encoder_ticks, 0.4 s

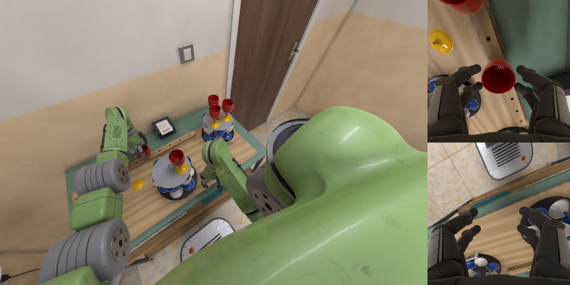R joints -3 -64 72 105 120 148 56, 284 -184 955, 0 1 -100, 38 93 0, 72, tips 18 -44 146, 18 44 147, -18 43 147, -18 -44 147. L joints -15 53 18 17 146 106 -41, 670 40 934, 0 0 -100, 93 -38 0, 61, tips 19 38 146, 18 -39 146, -18 -39 146, -18 39 147. Torso joints 772. Base. Camera 92 -42 1608, 47 -33 -82, -57 -82 0
2009,1317,2866,3241,3418,3728,2684,72,18,-44,146,18,44,147,-18,43,147,-18,-44,147,1877,2646,2253,2244,3712,3254,1586,61,19,38,146,18,-39,146,-18,-39,146,-18,39,147,772,0,0,2048

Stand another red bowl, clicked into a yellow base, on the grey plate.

2009,1317,2866,3241,3418,3728,2684,72,18,-44,146,18,44,147,-18,44,147,-18,-44,146,1877,2668,2213,2242,3724,3227,1599,46,19,30,146,18,-30,146,-18,-30,146,-18,30,147,772,0,0,2048
